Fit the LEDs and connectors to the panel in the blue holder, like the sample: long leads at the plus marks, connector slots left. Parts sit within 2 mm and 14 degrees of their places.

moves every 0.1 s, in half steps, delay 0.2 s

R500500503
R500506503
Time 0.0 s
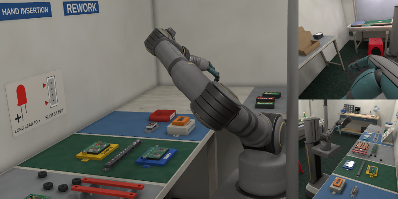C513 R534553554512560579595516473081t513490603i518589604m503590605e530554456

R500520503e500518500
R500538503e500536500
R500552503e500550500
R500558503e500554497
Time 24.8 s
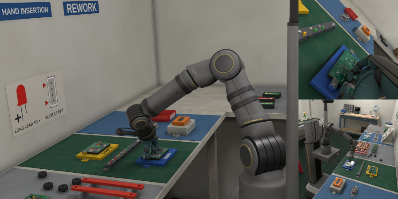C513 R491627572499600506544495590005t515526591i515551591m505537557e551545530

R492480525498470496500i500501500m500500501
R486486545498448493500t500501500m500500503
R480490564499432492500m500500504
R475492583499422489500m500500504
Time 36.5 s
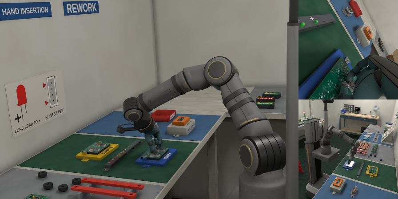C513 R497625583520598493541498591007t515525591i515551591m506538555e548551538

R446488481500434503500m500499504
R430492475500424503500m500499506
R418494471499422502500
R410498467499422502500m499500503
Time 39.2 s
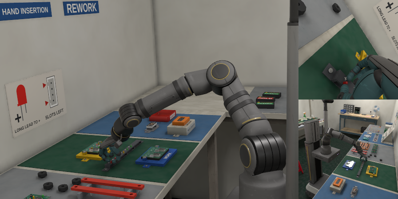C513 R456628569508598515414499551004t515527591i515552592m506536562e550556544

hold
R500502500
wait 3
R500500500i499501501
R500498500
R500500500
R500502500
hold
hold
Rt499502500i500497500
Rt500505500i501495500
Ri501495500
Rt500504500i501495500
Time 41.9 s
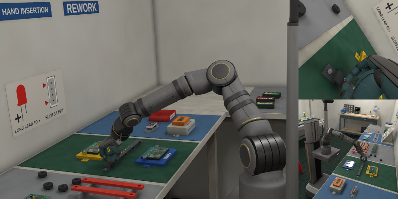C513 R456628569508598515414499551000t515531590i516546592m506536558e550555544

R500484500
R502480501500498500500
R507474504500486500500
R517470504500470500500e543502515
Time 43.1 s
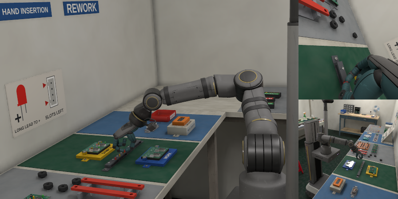C513 R471620571494598517402497481000t515531590i516546592m506536557e578573558

R568506512497414500500e502580523
R559508510497416500500e485564518
R545512509497428500500
R530516504498444499500
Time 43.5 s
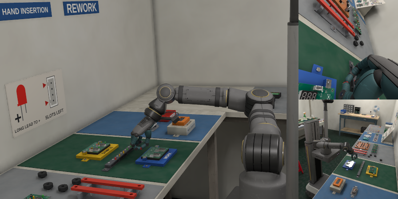C513 R484620574485598511424496435000t514531590i516546592m506536557e581588562

R514518502498466499500
R506520499
Ri501497498
hold
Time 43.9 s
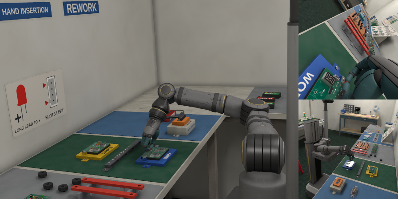C513 R489623574482598505448494415000t514531590i516546592m506536557e578592563

hold
hold
R497504500493500502500
R496508499486500504500
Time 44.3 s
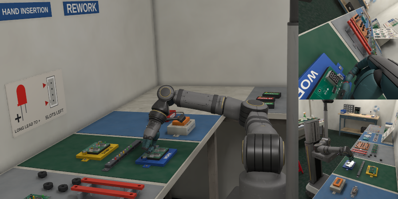C513 R489624574482598504449494414000t514531590i516545591m506536557e578592563

R497508500486500504500
hold
R500502500
hold
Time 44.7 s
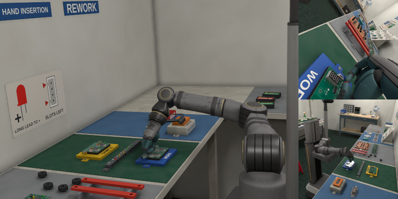C513 R489625574480598498449488415000t514531590i516545591m506536557e577595564

hold
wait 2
R499502502
R499504502
hold
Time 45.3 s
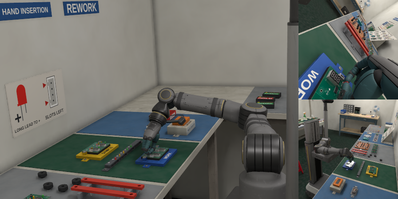C513 R489625574480598498449488415000t514531590i516545591m506536557e577595564

hold
hold
R498502499
R498504499
hold
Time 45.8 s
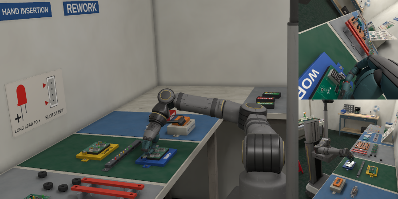C513 R489626574480598498449488415000t514531590i516545591m506536557e577595564

R500502500
hold
hold
Rt501501500i500499500
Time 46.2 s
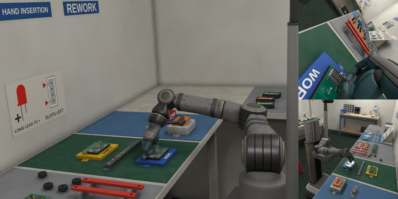C513 R488626574480598498449488415000t514531590i516545591m506536557e577595564

Rt500499500i500499500
Ri500501500
Rt500498500i500502500
Rt500498500i500503500
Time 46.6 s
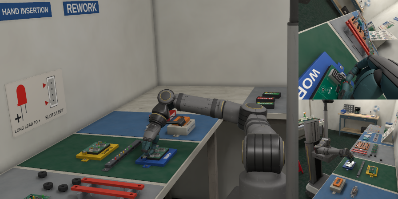C513 R489626574480598498449488415000t515531591i516545592m506536557e577595564

Rt500497500i500503500
Ri500504500
Rt500499500
Ri499503500m500500501
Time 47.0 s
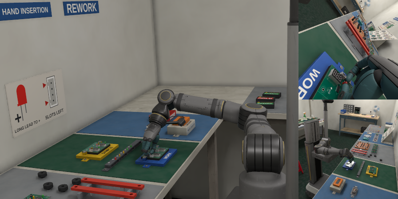C513 R489626574480598498449488415002t515528591i516548591m506536557e577595564

Rm500500503
Rm500500504
hold
Rm500500502
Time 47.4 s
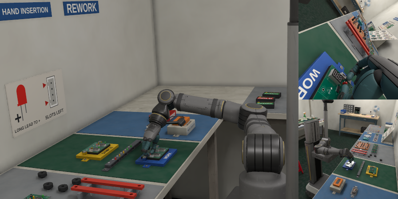C513 R489626574480598498449488415004t514527591i515552591m506536559e577595564

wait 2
R500490500
R498482499500502500500
R493476499500514500500
R486480498501532498500
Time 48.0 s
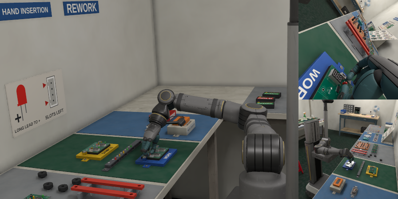C513 R489626574480598498449488415004t514527591i515552591m506536562e577594564

R473484501504554498500e530478492
R460490501505570497500e530466489
R449492502505580497500e523450485
R441494503503584497500
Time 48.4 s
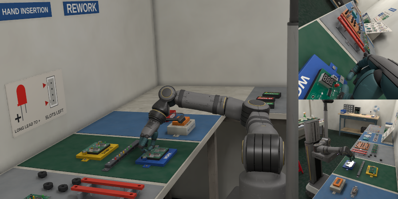C513 R486622574481598504432490428004t514527591i515552591m506536562e581590562

R432496503503586497500
R429500504504586495500
R428502502502584494500e432384457
R431504505501584496500e411390447
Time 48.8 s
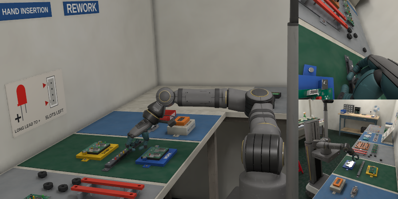C513 R475622575489598513405493471004t514527591i515552591m506536562e579575559

R436506504501584496500e399404437
R445508506501584496500e395424436
R458512504503572497500e409454447
R469516506501556498500e430478465
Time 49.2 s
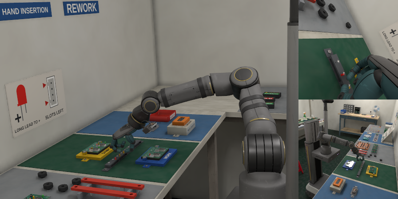C513 R464623576501599516402498521004t514527591i515552591m506536562e562558549

R483522504501532498500
R495524503
R499518502
hold
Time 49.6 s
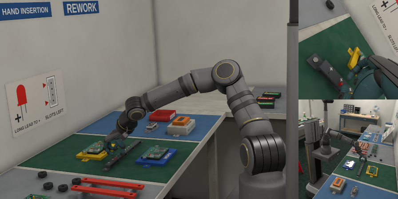C513 R459626576507599515413499550004t514527591i515552591m506536562e554556545

hold
hold
R502502501
R502504501
R502504501500502500500
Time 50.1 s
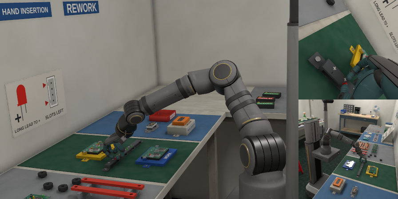C513 R459628576508599515414499551004t514527591i515552591m506536562e552556545

hold
hold
hold
Rt500505500i500496501
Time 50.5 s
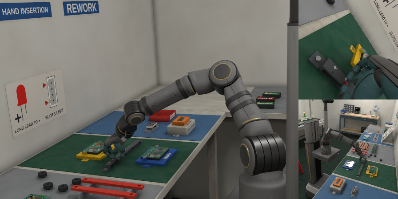C513 R459629576508599515414499551004t514527591i515552591m506536562e552556545

hold
Ri500496501
R500502500t500499499i500495500
Ri500495500
Ri500495500
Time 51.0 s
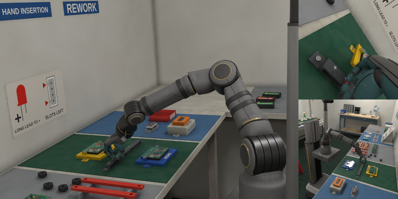C513 R459628576508599515414499551000t514530591i515548592m506536562e552556545

Rt500503499i500499499
Rm500500498
R500500500t500504499i500499499
R500496500t501503499i500499500m500500497
